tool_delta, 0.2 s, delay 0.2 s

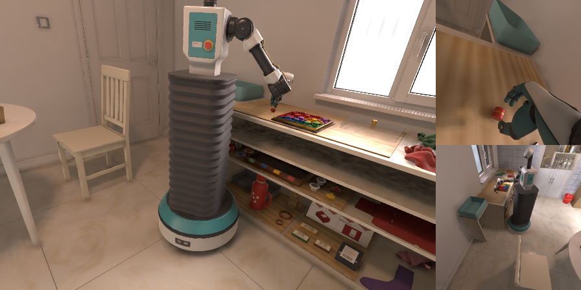R 431 355 1600, 0 100 -2, -9 2 100, 40, tips 15 19 125, 24 74 125, 6 74 125, -10 40 66, -21 39 60. Base. Camera 1215, 3 40 92, 100 -7 0

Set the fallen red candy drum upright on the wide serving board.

R501500490495500500499t500500500i500500500m500500500r500500500l500500500 B500500500
